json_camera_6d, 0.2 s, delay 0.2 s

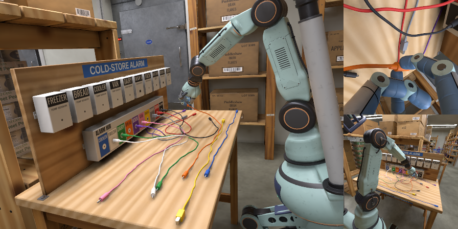R 85 -54 1202, -14 65 75, -34 -74 58, 18, tips 0 29 103, 11 0 142, -11 -1 142. Base. Camera 371, -8 -96 -26
{"arm": {"position": [0.085, -0.054, 1.202], "rotation": [-0.931, 0.171, -0.321, -0.337, -0.740, 0.583], "gripper": 0.018, "thumb": [0.000, 0.029, 0.103], "index": [0.011, 0.000, 0.142], "middle": [-0.011, -0.001, 0.142]}, "base": [0.000, 0.000, 0.000]}

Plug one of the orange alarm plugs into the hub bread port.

{"arm": {"position": [0.027, -0.035, 1.127], "rotation": [-0.809, 0.219, -0.546, -0.521, -0.699, 0.491], "gripper": 0.023, "thumb": [0.000, 0.029, 0.103], "index": [-0.014, -0.003, 0.126], "middle": [0.015, -0.005, 0.124]}, "base": [0.000, 0.000, 0.000]}
